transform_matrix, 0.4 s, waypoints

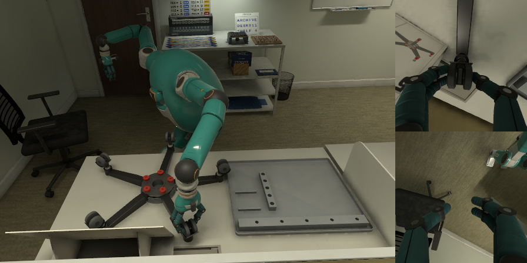R 281 -475 191, 1 0 -100, -18 98 0, 38, tips 0 -28 146, 12 27 147, -12 27 146. L 376 728 93, 4 3 -100, -100 2 -4, 36, tips 0 25 144, 12 -28 146, -12 -28 146. Base. Camera 630 1251 872, -41 -71 -56, -85 52 -3
right matrix: -0.984 -0.179 0.013 0.281 -0.179 0.984 0.001 -0.475 -0.013 -0.002 -1.000 0.191; gripper: 0.038; thumb: 0.000 -0.028 0.146; index: 0.012 0.027 0.147; middle: -0.012 0.027 0.146
left matrix: -0.020 -0.999 0.043 0.376 -0.999 0.021 0.026 0.728 -0.027 -0.043 -0.999 0.093; gripper: 0.036; thumb: 0.000 0.025 0.144; index: 0.012 -0.028 0.146; middle: -0.012 -0.028 0.146
base: 0.000 0.000 0.000

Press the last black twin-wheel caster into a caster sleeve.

right matrix: -0.984 -0.179 0.012 0.282 -0.179 0.984 -0.002 -0.473 -0.012 -0.004 -1.000 0.192
left matrix: -0.025 -0.999 0.030 0.377 -1.000 0.026 0.016 0.728 -0.017 -0.029 -0.999 0.097; gripper: 0.021; thumb: 0.000 -0.012 0.125; index: 0.012 0.005 0.134; middle: -0.012 0.004 0.134
